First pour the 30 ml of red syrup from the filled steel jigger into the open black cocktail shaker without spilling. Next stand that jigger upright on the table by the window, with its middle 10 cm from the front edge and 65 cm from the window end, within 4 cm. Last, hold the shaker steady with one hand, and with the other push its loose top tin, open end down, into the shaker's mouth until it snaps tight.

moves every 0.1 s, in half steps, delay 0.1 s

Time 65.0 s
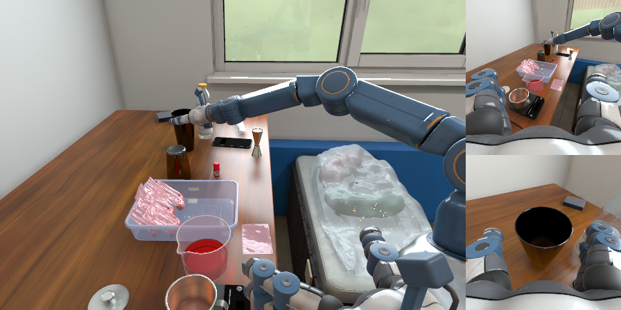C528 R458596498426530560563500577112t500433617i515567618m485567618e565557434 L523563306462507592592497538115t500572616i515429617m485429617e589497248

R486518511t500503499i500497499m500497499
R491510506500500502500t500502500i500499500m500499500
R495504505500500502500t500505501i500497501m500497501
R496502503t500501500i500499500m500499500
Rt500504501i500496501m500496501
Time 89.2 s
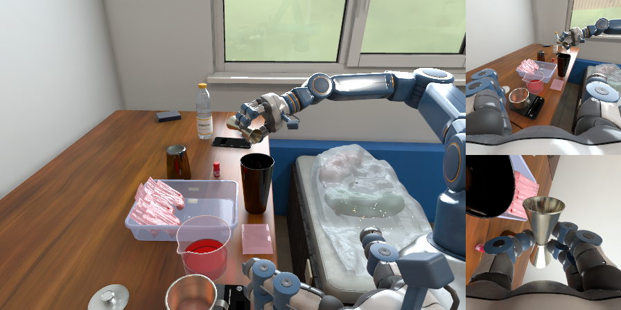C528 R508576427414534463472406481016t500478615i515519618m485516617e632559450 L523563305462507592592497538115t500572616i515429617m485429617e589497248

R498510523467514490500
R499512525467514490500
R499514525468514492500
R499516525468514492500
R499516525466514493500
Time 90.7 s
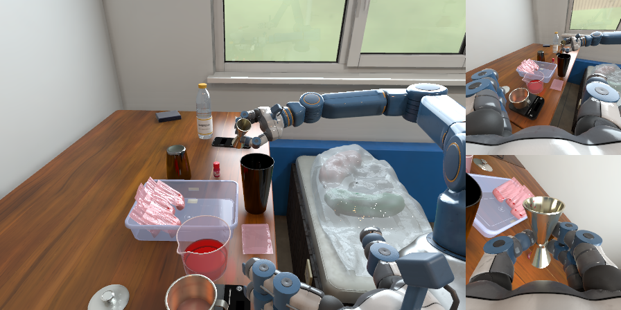C528 R506589446407523470462445575016t500478615i515519618m485516617e633569451 L523563306462507592592497538115t500572616i515429617m485429617e589497248

R501538504464510493500
R500540502464510493500
R500542500466510493500
R500542500468510492500
R502546500468510494500m500493497
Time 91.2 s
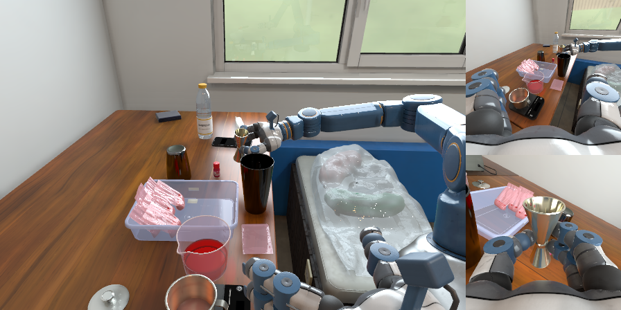C528 R506599447406519471467476591016t500478615i515519618m485516617e633577451 L523563306462507592592497538115t500572616i515429617m485429617e589497248

R502548500473508495500
R502548500479504496500
R500546498487502496500
R500542500493502497500
R500528500
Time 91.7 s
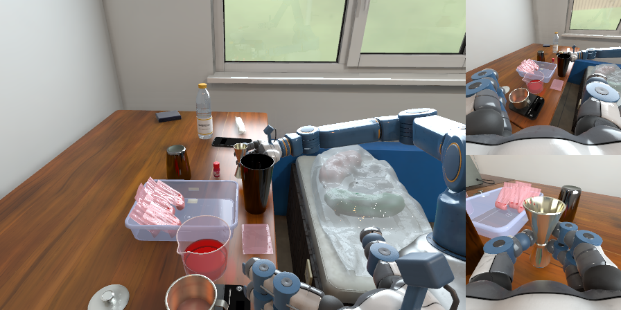C528 R506612446405517473472499596016t500478615i515519618m485515617e633587450 L523563306462507592592497538115t500572616i515429617m485429617e589497248

R500518500498500500500
R500510500
Rt500506498i500495498m500495497
R502502500t500502499i500498499m500498499
Rt500499500i500501500m500501500
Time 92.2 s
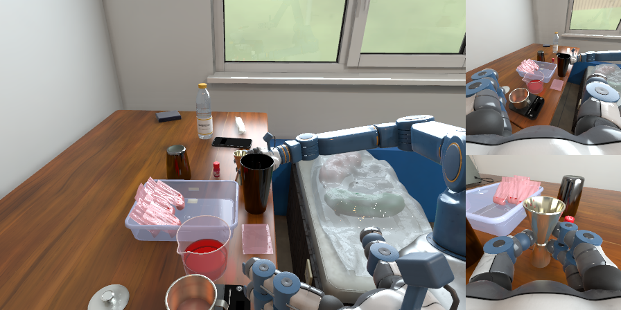C528 R506617447405517473473501596016t500478616i515519618m485515617e632591449 L523563306462507592592497538115t500572616i515429617m485429617e589497248

R500500500t500499500m500501500
Rt500498500i500502500m499502500
Rt500498500i500503500m499503500
Rt500494500i500507500m499508500
Rt500489500i500511500m500514500
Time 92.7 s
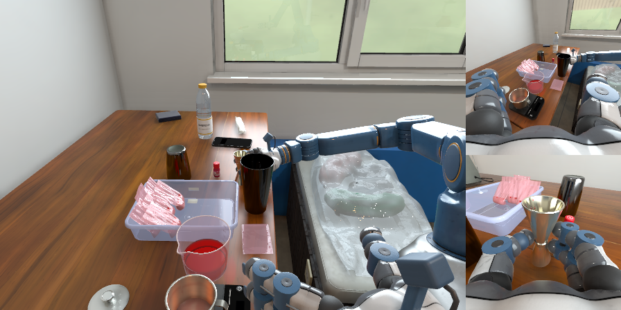C528 R506617446405517473473501596021t500476616i515521618m485518617e632591449 L523563306462507592592497538115t500572616i515429617m485429617e589497248

Rt500489500i500511500m500514500
Rt500493500m500511500
Rt500497500
hold
hold
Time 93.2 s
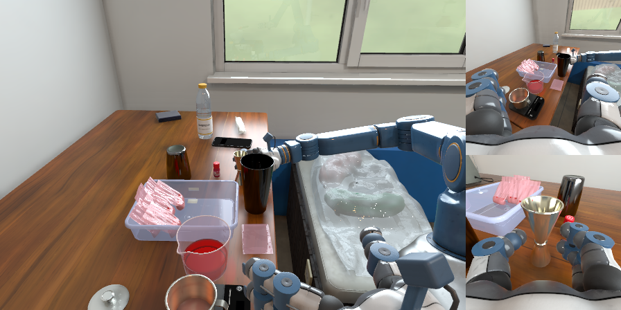C528 R506617446405517473473501596044t500465616i515532618m485532617e632591449 L523563306462507592592497538115t500572616i515429617m485429617e589497248

hold
R504496501t500496500i500505500m500505500 L500502508
R509490502t500498500i500503500m500502500 L496504519
R513484504t500493500i500507500m500507500 L490510533498502500500
R517478505t500498500i500502500m500502500 L485514548
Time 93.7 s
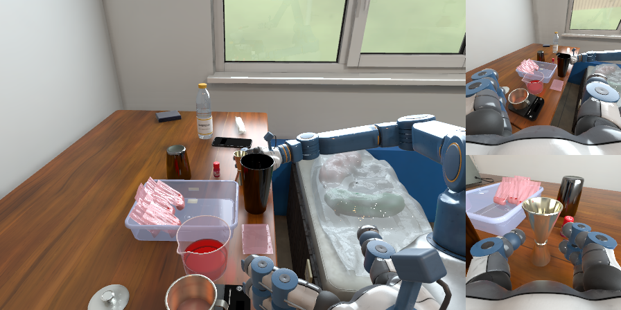C528 R507616447405517473473501596049t500463616i515535618m485535617e633590449 L522564307462507592592497538115t500572616i515429617m485429617e588497248

R524464505502500498500t500494500i500506500m500507500 L480518565498502498500
R526450507501500496500t500498500i500502500m500502500 L477522578496502499500
R524438507502500491500t500494500i500506500m500506500 L476526586
R516430507504500487500 L478526592496500499500
R503424504505500483500e494390501 L482526593496502499500
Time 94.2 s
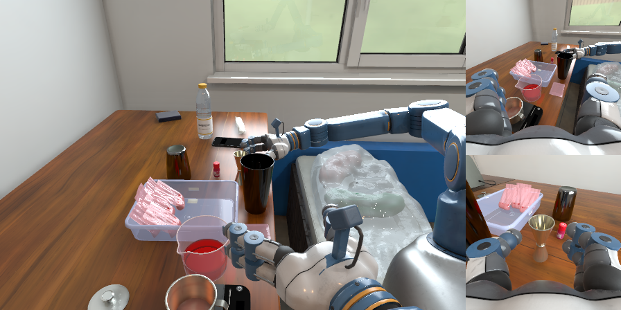C528 R513605449406521474473500596060t500458616i515540618m485540618e639577449 L517569326464510593593498536115t500572616i515429617m485429617e575501251

R488424502504500481500e477386496 L490524594496502501500
R470434504504502481500e456388493 L497522596496502501500
R453446507505504483500t500498500i500503500m500503500e436400488 L505522597496502499500
R433464511505504487500t500495500i500506500m500506500 L509518598
R419482512504504489500t500498500i500503500m500503500 L515518597496500501500
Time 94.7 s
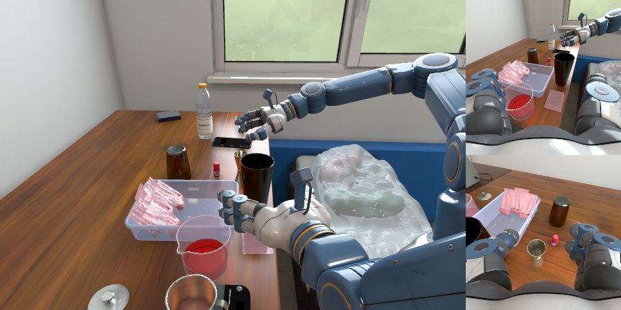C528 R508587450411538476475501597067t500454616i515544618m485544618e630547448 L514576352466513593594499534115t500572616i515429617m485429617e559507262

R411500514502506491500t500493500i500507500m500507500 L516518599496500501500
R409512512501508494500t500497500i500503500m500503500 L518518598498502498500
R411524512501508496500t500492500i500508500m500508500 L517518595498502498500
R417530513502506498500t500497500i500503500m500503500 L513516587
R431528510502506500500t500492500i500508500m500508500 L513514573498500500500
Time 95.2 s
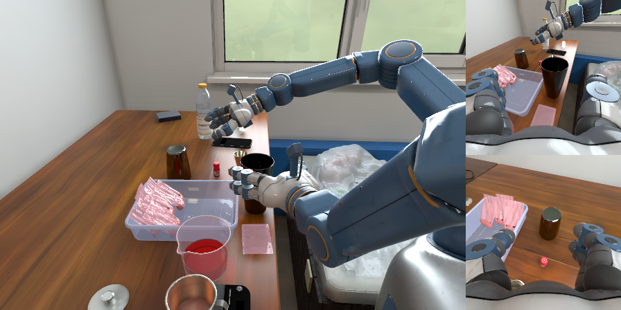C528 R484587453413545482480501598080t500448616i515551618m485551618e604542447 L518581379468516593595499533115t500572616i515429617m485429617e550513282

R446526507t500491499i500509499m500509499 L512510559498500500500e493514544
R464520505500504500500 L508506539498500500500
R478512504 L505504524
Rm500502500 L502500510
Rt500499500m500501500 L502500502
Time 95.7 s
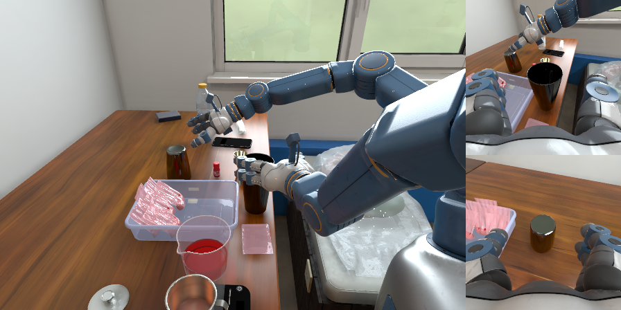C528 R470593455412545485483501599099t500438616i515560618m485560617e590548445 L520584394468517593595500532115t500572616i515429617m485429617e548516293

R500500500
hold
Rt500501500i500499500m500499500 L500500500t500498500i500503500m500503500
R498504498 L498504502t500497501i500502501m500502501
R496508499 L497512507t500492503i500506502m500506502
